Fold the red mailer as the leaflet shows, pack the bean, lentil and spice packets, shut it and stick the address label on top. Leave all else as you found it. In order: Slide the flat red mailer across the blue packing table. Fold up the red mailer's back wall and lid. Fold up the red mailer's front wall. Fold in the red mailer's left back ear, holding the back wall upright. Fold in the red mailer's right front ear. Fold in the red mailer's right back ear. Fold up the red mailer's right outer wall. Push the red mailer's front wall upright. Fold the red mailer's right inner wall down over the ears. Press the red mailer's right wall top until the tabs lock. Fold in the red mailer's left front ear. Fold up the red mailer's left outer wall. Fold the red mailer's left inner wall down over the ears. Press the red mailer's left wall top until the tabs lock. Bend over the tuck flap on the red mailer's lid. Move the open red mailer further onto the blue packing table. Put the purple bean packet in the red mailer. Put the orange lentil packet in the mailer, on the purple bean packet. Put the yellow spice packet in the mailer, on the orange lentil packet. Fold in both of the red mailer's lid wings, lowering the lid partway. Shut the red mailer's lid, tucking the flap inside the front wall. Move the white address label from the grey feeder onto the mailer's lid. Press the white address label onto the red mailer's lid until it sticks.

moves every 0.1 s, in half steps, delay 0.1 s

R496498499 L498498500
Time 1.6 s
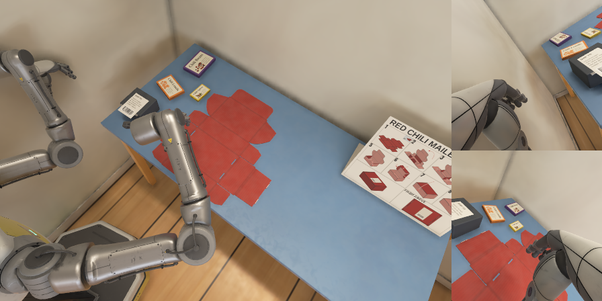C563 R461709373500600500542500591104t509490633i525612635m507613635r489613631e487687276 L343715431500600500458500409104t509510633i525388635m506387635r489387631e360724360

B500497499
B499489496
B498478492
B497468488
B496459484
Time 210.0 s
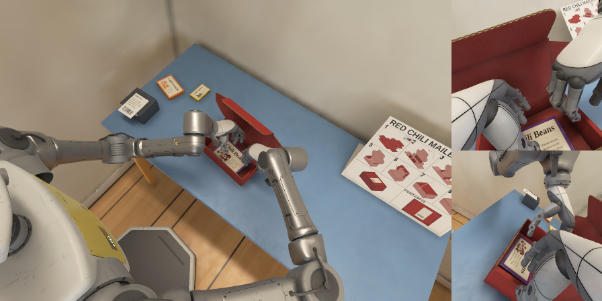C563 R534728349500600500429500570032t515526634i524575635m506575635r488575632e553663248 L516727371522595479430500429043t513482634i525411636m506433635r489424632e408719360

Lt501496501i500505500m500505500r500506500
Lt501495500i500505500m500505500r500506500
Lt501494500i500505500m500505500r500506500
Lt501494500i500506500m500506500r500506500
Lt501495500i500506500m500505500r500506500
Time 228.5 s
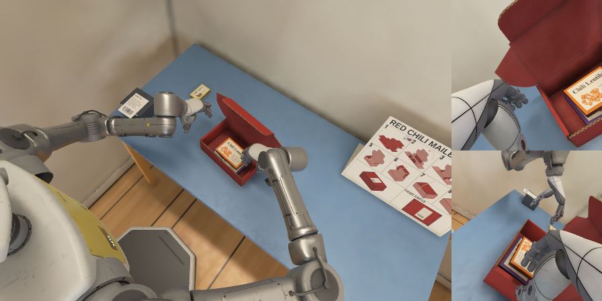C563 R534728349500600500429500570032t515526634i524575635m506575635r488575632e553663248 L477726400501600500431500427100t509508633i525391635m507391635r489390631e376710381

L455498591500496502500
L471498600
L478498606502496500500
L478496606
L476496603500498498500
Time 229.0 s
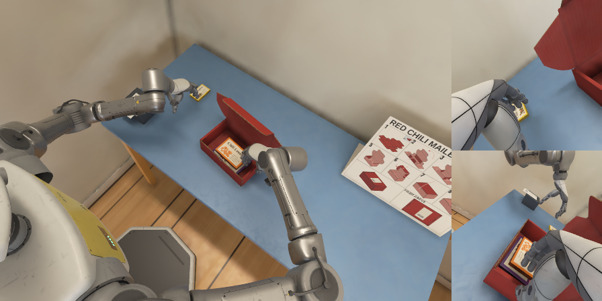C563 R534728349500600500429500570032t515526634i524575635m506575635r488575632e553664248 L467726426500600499433499425100t509508633i525391635m507391635r489390631e368702388

L489500592500496498500
L520506572
L543510556
L551512548504498501500
L551514548
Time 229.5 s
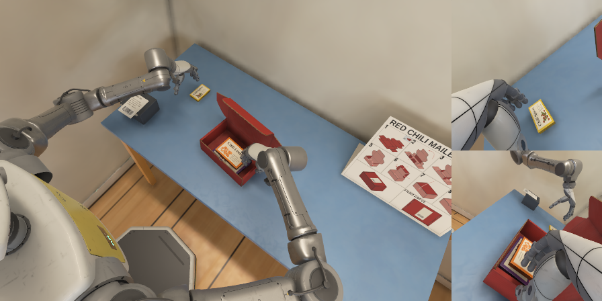C563 R534728350500600500429500570032t515526634i524575635m506575635r488575632e553663248 L470728448500600499435499424100t509508633i525391635m507391635r489390631e377697393

L551512548502498498500
L541510537
L521504517502498498500
hold
hold
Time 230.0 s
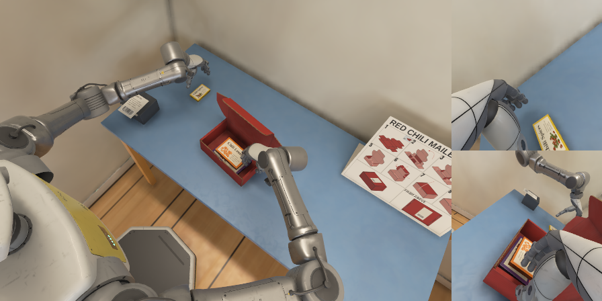C563 R534728350500600500429500570032t515526634i524575635m506575635r488575632e554663248 L479731458500600499436499423100t509508633i525391635m507391635r489390631e387694394

hold
hold
hold
L503500496
hold
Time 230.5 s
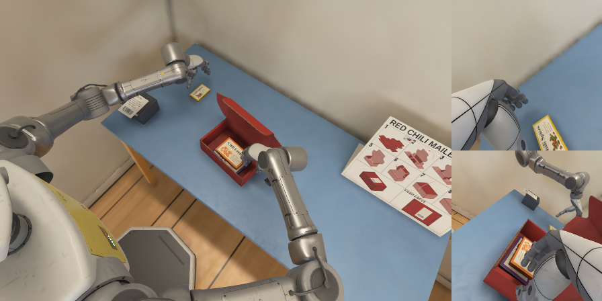C563 R534728349500600500429500570032t515526634i524575635m506575635r488575632e554663248 L480731457500600500436500423100t509508633i525391635m507391635r489390631e387695394

hold
hold
L500524498t500501500i500498500m500498500r500498500
L500552498t499505499i500495499m500494500r500494499e508512491
L501566496t499507497i500493497m500492498r500493498e509514488
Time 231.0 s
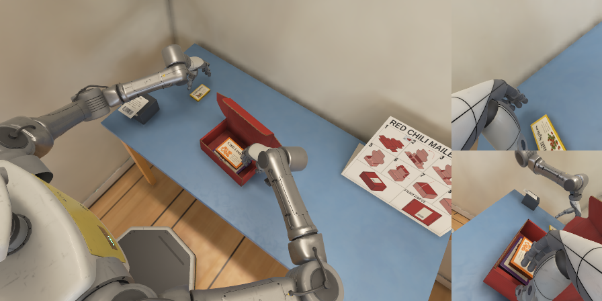C563 R534728349500600500429500570032t515526634i524575635m506575635r488575632e554664248 L480737457500600500436500423104t509509633i525388635m507389635r489388631e388696393

L501560496e513516484
L501546496i500497498
L498532498t500501500
L498526498
L498524498
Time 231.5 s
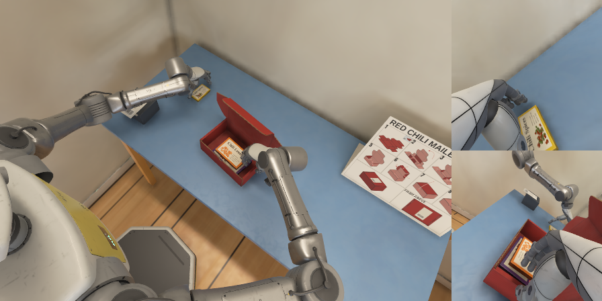C563 R534728349500600500429500570032t515526634i524575635m506575635r488575632e554663248 L480749457500600500436500423104t508515631i525388635m507383633r489383629e389700390

L498524498
L498522498
L498514498
hold
L498498498500502500500i500492496
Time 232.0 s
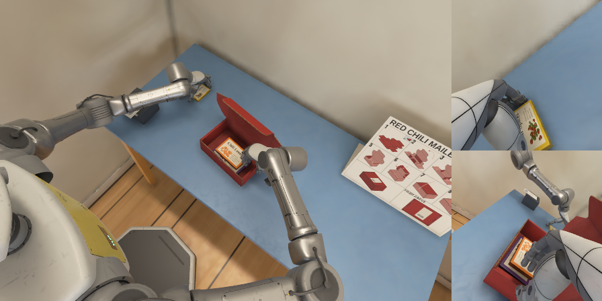C563 R534728349500600500429500570032t515526634i524575635m506575635r488575632e553663248 L480754457500600500436500423104t508515631i525388635m507383633r489383629e390701388

Li500491496
Li501490495
Li500496498m499501501
Li500499499
hold
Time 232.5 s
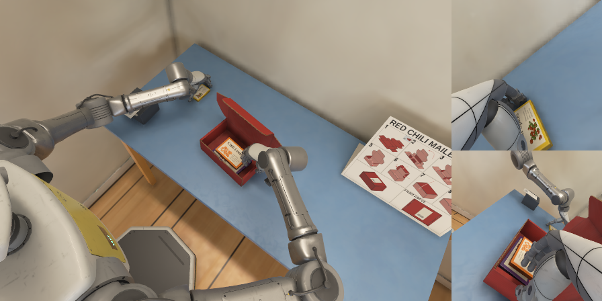C563 R534728349500600500429500570032t515526634i524575635m506575635r488575632e553663248 L480754457500600500435500424104t508515631i524385634m506383633r489383629e390701388

L498498500
Li501497498
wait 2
Lt500497502i500502501m500503501r500501501
Lt501494503i500505501m500506502r500504502
Lr500505502
Lt501494501i500504500m500506501r500505501
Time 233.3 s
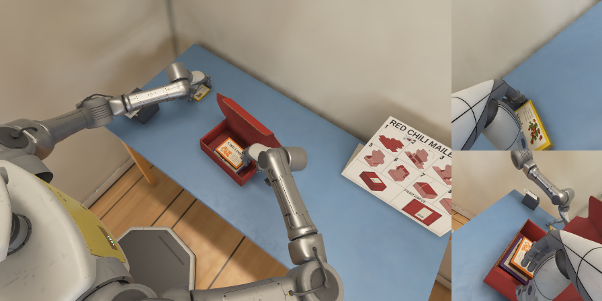C563 R534728349500600500429500570032t515526634i524575635m506575635r488575632e553663248 L480754457500600500435500424104t509511633i525391636m506385634r489385630e390701389

Li500504500m500505501r500504501
Li500504500r500506500
Lt500498500i500504500
Lt501495500i500504499r500505500
Lt501494500m500506500r500505500
